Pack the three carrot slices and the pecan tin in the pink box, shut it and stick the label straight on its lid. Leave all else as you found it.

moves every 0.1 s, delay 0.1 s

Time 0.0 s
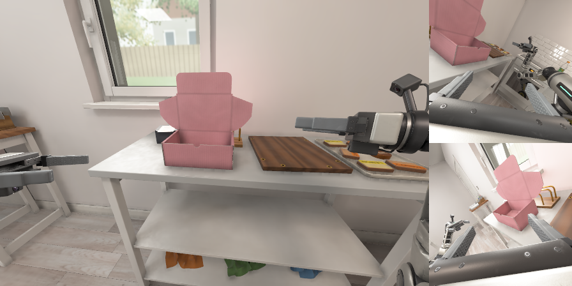C522 R548522328422508562562527574110e597589280 L426540313595510531532477408110e388578240 E482522

hold
E494508
E481526
E470541
E470541
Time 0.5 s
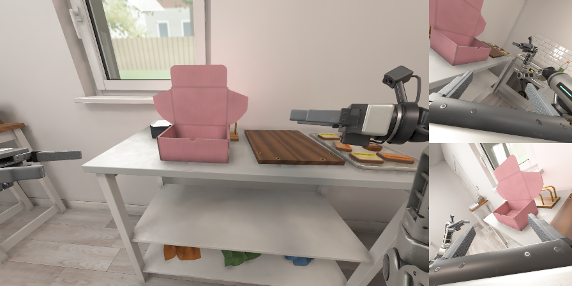C528 R540520332417508555555527579110e592586288 L419538307592510538539477411110e387575231 E477528

hold
hold
hold
hold
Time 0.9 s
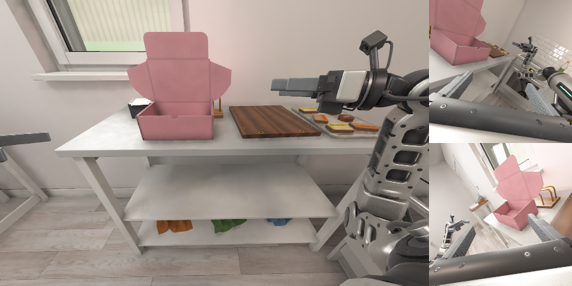C532 R534518334414508551551527581110e589584293 L416536303590510543544477413110e387574226 E474532

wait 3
R500499500 L500499500
R500493500e500493500 L500493500e500493500
R500486500e500486500 L500486500e500485500
R500480500e501480501 L500480500e500480500
R500475500e503475503 L500475500e499478502
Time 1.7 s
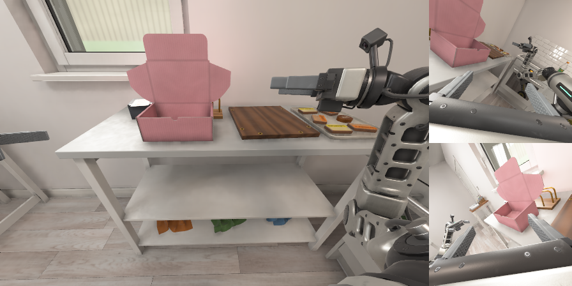C532 R534518334414508551551527581110e589583293 L416535303590510543544477413110e386572226 E474532

R500476500e502477502 L500476500e500478501
R500479500e500479500 L500479500e500479500
R500481500e499481499 L500481500e500480499
R500480500e500480500 L500480500e500480500
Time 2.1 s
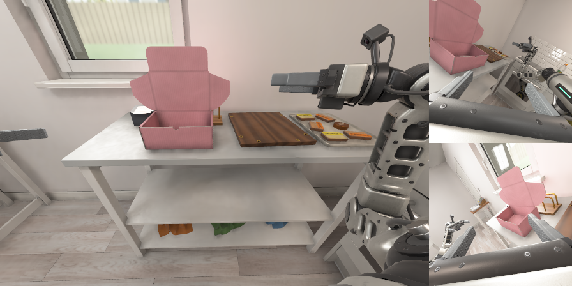C532 R534516334414508551551527581110e590582294 L416534303590510543544477413110e386572226 E474532

R500480500e500480500 L500480500e500481500
R500480500e500480500 L500481500e500481500
R500481500e499481499 L500482500e500481500
R500484500e497484498 L500484500e501482499
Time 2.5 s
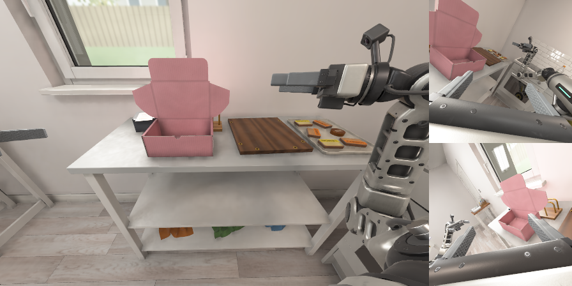C532 R534516334414508551551527581110e590581294 L416534303590510543544477413110e386572226 E474532

R500490500e496490496 L500490500e501487498
hold
hold
L500499500
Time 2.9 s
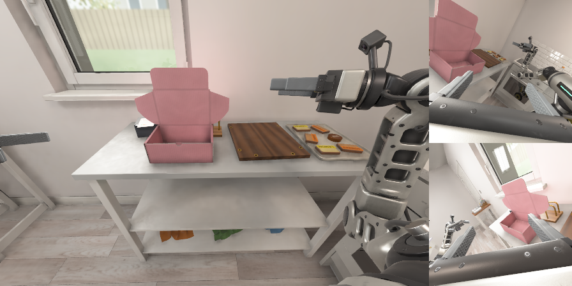C532 R534518334415508551551527581110e588585293 L416536303590510543544477413110e387574226 E474532

hold
hold
B499500498
B495500489
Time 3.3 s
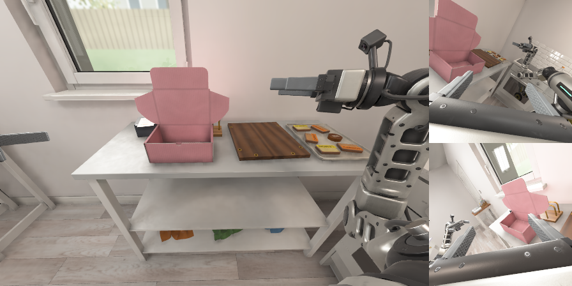C532 R534518334414508551551527581110e589584293 L416536303590510543544477413110e387574226 E474532

B489500475
R502500499 L501499500 B482501461
L502499500 B476501449
R501499499 B472501439
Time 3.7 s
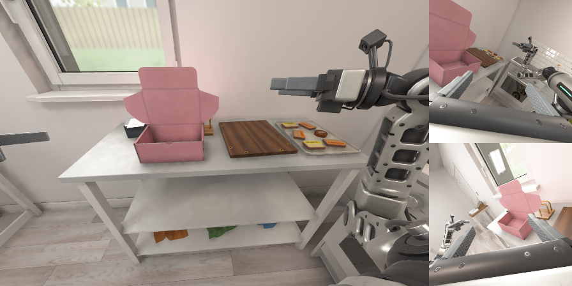C532 R535518334415508551551527581110e591584289 L416536303590510543544477413110e388574227 E474532

L501500500 B470502432
B469502429
R500500499 B468502429
B469502433
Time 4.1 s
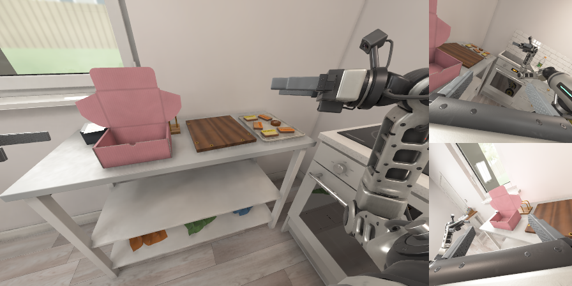C532 R535518334415508551551527581110e589584293 L416536303590510542544477413110e387574226 E474532

B472502439
B477502448
B482501459
R498500501 B488500472
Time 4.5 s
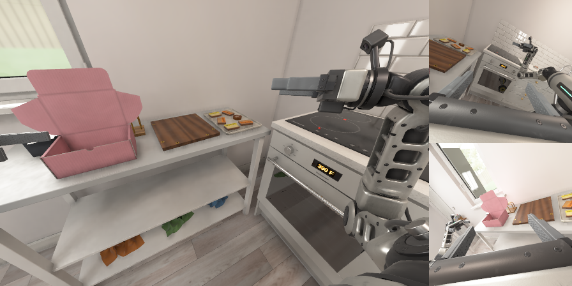C532 R535518334414508551551527581110e590584291 L416536303590510543544477413110e387574227 E474532

L499500500 B495500486
R498500501 L498500500 B504500492
B516500483
L500501501 B529499466
